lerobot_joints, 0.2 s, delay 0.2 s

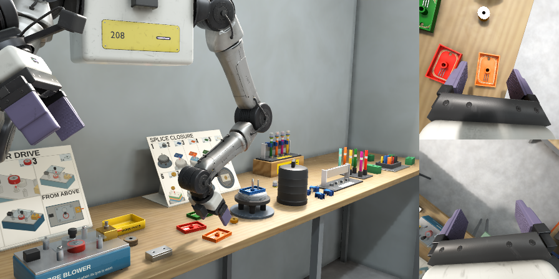R joints 25 21 3 104 50 -104 132, 545 -285 438, 34 46 -82, 88 -46 10, 94. L joints -11 35 -69 101 5 -101 4, 40 254 73, -23 55 -80, 92 38 0, 78. Torso joints 701. Base. Camera 1092 -363 502, -86 48 -15, 49 87 1
{"right_j1.pos": 25.1, "right_j2.pos": 20.7, "right_j3.pos": 2.8, "right_j4.pos": 104.3, "right_j5.pos": 49.9, "right_j6.pos": -103.8, "right_j7.pos": 131.6, "right_grip.pos": 100, "left_j1.pos": -10.6, "left_j2.pos": 34.9, "left_j3.pos": -69.0, "left_j4.pos": 101.0, "left_j5.pos": 4.7, "left_j6.pos": -101.5, "left_j7.pos": 4.1, "left_grip.pos": 83, "t1.pos": 700.8, "forward.pos": 0.0, "left.pos": 0.0, "turn_left.pos": 0.0}

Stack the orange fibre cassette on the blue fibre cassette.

{"right_j1.pos": 25.1, "right_j2.pos": 20.7, "right_j3.pos": 2.8, "right_j4.pos": 104.3, "right_j5.pos": 49.9, "right_j6.pos": -103.8, "right_j7.pos": 131.6, "right_grip.pos": 100, "left_j1.pos": -10.1, "left_j2.pos": 34.0, "left_j3.pos": -68.9, "left_j4.pos": 99.7, "left_j5.pos": 4.7, "left_j6.pos": -101.2, "left_j7.pos": 3.9, "left_grip.pos": 83, "t1.pos": 700.8, "forward.pos": 0.0, "left.pos": 0.2, "turn_left.pos": 0.0}
